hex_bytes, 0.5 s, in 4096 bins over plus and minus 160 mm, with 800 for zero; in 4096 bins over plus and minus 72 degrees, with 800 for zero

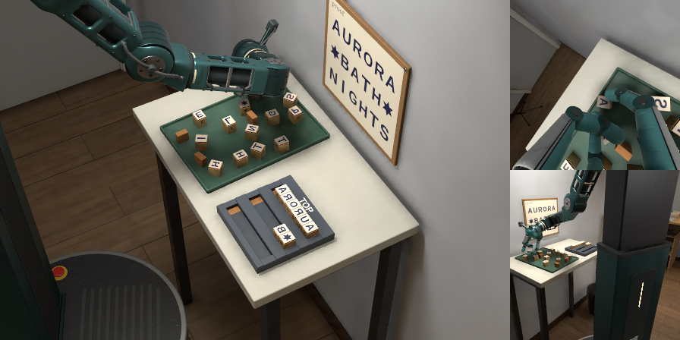R -39 1291 1444, -4 82 57, 51 51 -70, 39, tips 0 30 106, 23 13 153, -24 14 152. Base. Camera 1357, -2 74 67, 100 2 0

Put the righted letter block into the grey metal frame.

7A781F83261E65F325BBF800800800800800800800800800800800800
